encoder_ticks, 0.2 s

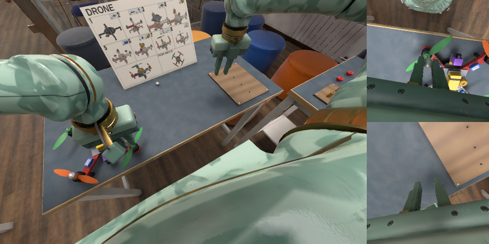R joints 135 69 -125 114 131 -100 93, 438 -356 121, 0 0 -100, -36 -93 0, 26. L joints 115 22 -100 128 127 -94 127, 333 50 108, 0 0 -100, 9 100 0, 17. Torso joints 277. Base. Head -29 60. Camera 150 -32 435, 44 -24 -87, -48 -88 0
3580,2830,626,3349,3537,910,3109,26,3356,2299,916,3506,3493,980,3491,17,277,0,0,2048,1723,2732

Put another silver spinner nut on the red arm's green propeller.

3579,2830,626,3349,3537,910,3109,26,3354,2299,915,3505,3489,981,3491,8,277,0,0,2048,1725,2732
